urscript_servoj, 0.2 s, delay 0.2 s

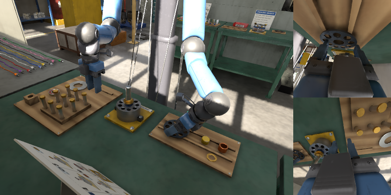R joints -29 26 80 0 -105 28, 525 28 127, 0 1 -100, 0 -100 -1, 34. L joints 37 19 64 25 -109 47, 429 372 26, -9 -57 -82, 99 -15 0, 82. Torso joints 807. Base. Camera 956 550 516, -71 -43 -55, -55 83 5
servoj([-0.4987, 0.4500, 1.3932, 0.0066, -1.8396, 0.4961]) # right
rq_move(164) # right
servoj([0.6542, 0.3352, 1.1218, 0.4330, -1.9005, 0.8145]) # left
rq_move(32) # left
set_torso([0.807])
set_base([0.000, 0.000, 0.0000])

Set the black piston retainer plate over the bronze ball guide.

servoj([-0.3839, 0.3637, 1.4589, 0.0017, -1.8212, 0.3803]) # right
servoj([0.6549, 0.3364, 1.1177, 0.4331, -1.8993, 0.8128]) # left
rq_move(59) # left
set_base([0.000, 0.000, 0.0001])
